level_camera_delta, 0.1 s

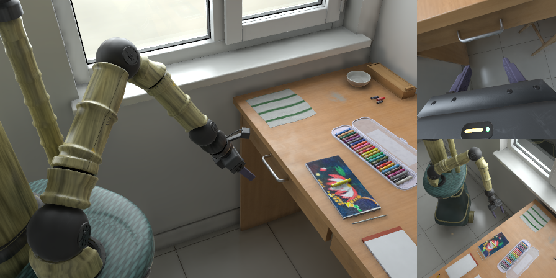R 76 888 925, 54 82 20, 35 -1 -94, 70. Camera 961, -3 64 77, 100 4 0

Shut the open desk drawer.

done
